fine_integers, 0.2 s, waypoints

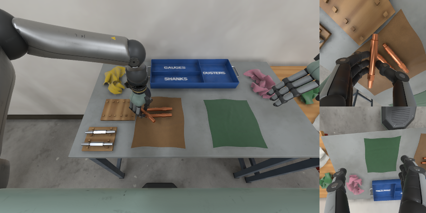R 405 -446 288, 0 0 -100, 0 100 0, 126, tips 0 -75 145, 23 74 147, 0 74 147, -23 74 147. L 497 79 78, -1 0 -100, 70 -72 -1, 12, tips 0 14 143, 23 -15 146, 0 -15 146, -23 -15 146. Base. Head 0 54. Camera 128 -2 625, 58 0 -81, 0 -100 0
40539,-44566,28775,2,-31394,-27,12610,0,-7531,14509,2303,7363,14674,0,7363,14674,-2303,7363,14674,49688,7922,7782,-29064,-11785,64,1160,0,1435,14345,2303,-1497,14582,0,-1495,14619,-2303,-1494,14645,0,0,0,-7,9487

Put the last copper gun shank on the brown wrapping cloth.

40540,-44552,28776,1,-31396,-6,12610,0,-7528,14510,2303,7360,14675,0,7360,14675,-2303,7360,14675,49079,6845,7753,-28161,-13802,232,0,0,-208,13606,2303,-579,14264,0,-480,14295,-2303,-477,14281,1,-11,-3,-26,9487
